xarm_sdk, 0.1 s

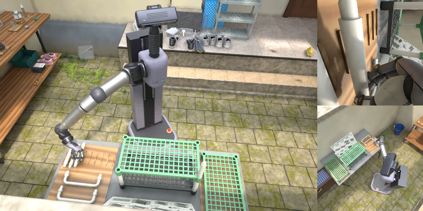R 365 -632 49, 55 -34 -76, 56 83 3, 16, tips 12 24 105, 21 53 106, 6 52 105, -8 34 51. Base. Camera 1104 -473 1196, -61 29 -74, 42 91 2
arm.set_servo_cartesian([365.0, -632.2, 49.3, 177.8, 40.6, 144.7])
arm.set_gripper_position(165)
arm.move_thumb(12.5, 24.5, 104.8)
arm.move_index(20.7, 53.0, 106.2)
arm.move_middle(5.6, 52.4, 105.2)
arm.move_ring(-8.2, 33.7, 50.6)
base.move(0.0, 0.0, 0.0)

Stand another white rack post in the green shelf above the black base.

arm.set_servo_cartesian([377.3, -624.6, 91.1, 167.7, 40.6, 131.8])
arm.set_gripper_position(10)
arm.move_thumb(13.4, 33.5, 102.7)
arm.move_index(19.5, 46.6, 103.9)
arm.move_middle(5.4, 48.4, 104.1)
arm.move_ring(-8.2, 34.2, 48.6)
base.move(0.1, 0.2, 0.0)
